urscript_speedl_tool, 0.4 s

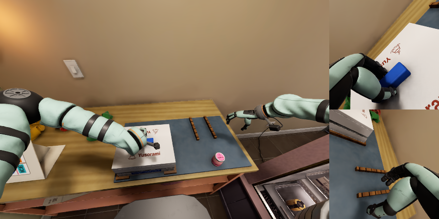R 363 444 350, 0 100 0, -78 0 63, 55, tips 13 5 104, 18 73 105, 3 74 105. L -100 496 290, 0 100 2, 10 2 -99, 20, tips 13 -21 104, 18 -53 106, 4 -54 105. Base. Camera 645, 0 69 72, 100 0 0

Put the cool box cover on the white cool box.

speedl(in_tool([0.000, 0.000, 0.000, 0.00, 0.00, 0.00]), a=5) # right
rq_move(80) # right
set_thumb([0.000, 0.000, 0.000]) # right
set_index([0.000, 0.000, 0.000]) # right
set_middle([0.000, 0.000, 0.000]) # right
speedl(in_tool([0.002, -0.001, 0.005, 0.04, 0.02, 0.00]), a=5) # left
rq_move(238) # left
set_thumb([0.000, 0.000, 0.000]) # left
set_index([0.000, 0.000, 0.000]) # left
set_middle([0.000, 0.000, 0.000]) # left
set_base([0.000, 0.000, 0.000])
